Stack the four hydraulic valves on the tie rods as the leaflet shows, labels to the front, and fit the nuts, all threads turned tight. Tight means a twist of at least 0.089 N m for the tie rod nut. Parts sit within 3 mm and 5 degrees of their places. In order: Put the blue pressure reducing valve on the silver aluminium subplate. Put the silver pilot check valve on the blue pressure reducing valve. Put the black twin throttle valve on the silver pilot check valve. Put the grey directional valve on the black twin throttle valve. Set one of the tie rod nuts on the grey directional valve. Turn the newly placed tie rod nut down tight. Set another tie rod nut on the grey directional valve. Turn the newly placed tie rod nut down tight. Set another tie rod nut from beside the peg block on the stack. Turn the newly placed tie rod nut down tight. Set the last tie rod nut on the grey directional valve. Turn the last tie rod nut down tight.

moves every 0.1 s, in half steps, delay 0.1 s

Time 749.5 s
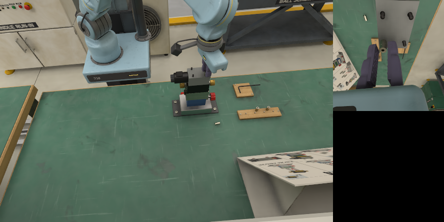C556 R525612361500600500451500587015e464535409

R495500497498394500500e485498484
R497500495498406500485
R503500497500446500500
R503500495
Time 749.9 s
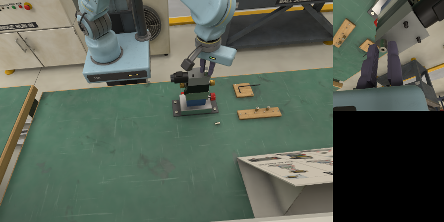C556 R525612360500600500409500541011e461535406

R502500498500498500500
hold
hold
hold
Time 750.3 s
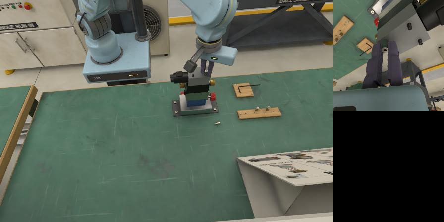C556 R525612360500600500409500540009e462535406

hold
R502500500500546500500
R502500502500592500500
R503500503500606500500
R503500503502606500500
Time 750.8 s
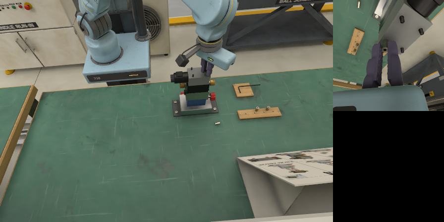C556 R525612361500600500443500582009e464535409

R503502503502606500500
R504502501502608500500e523504526
R504502501502610500500
R504502501502610500500
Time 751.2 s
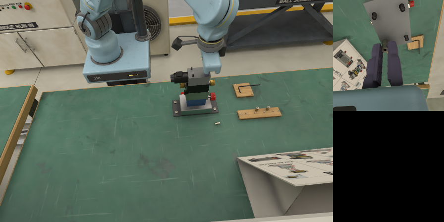C556 R526612361501600500520500598009e468536413

R504502499502612500500
R502502498502612500500
R502502498502612500500
R502502498502612500500
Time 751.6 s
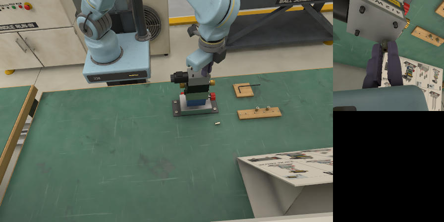C556 R527612360501600499592500540009e473537417

R500502498504612501500e530514523
R500502498504614501500
R500502498502616500500
R498502498502618500500
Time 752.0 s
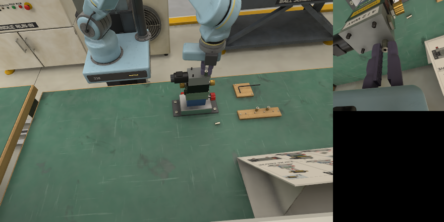C556 R527612359500600500594500466009e479540422

R498504498502618500500
R498504500502616498500e533522526
R498504500502618498500
R498504500502618500500
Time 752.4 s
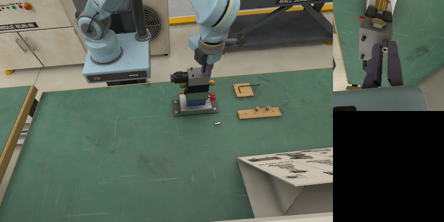C556 R526612359500600500532500405009e485544427

R498504500502618500500
R498504502500618500500
R498504502500606500500
R498504498500564500500
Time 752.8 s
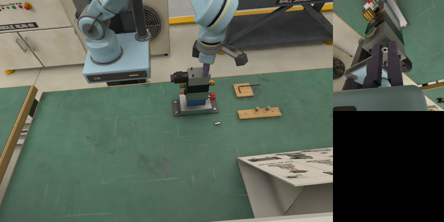C556 R525611359500600500449500414009e492550433

R499504496500510500510
R502504492500450500506
R503502495498406500500e476478478
R507498497498390498500
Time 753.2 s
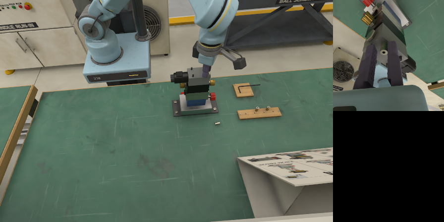C556 R525612358500600500474500403015e490549430

R508500502500386500500
R506498501500386500500
R507498504498386500500
R507498504498388500500
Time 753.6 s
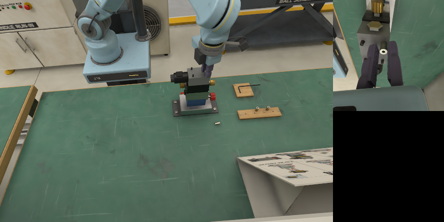C556 R527612358500600500558500418015e483543425

R505500505500390500500
R503500507500386500500e479486483
R503500507498388500500
R502500509498386500500
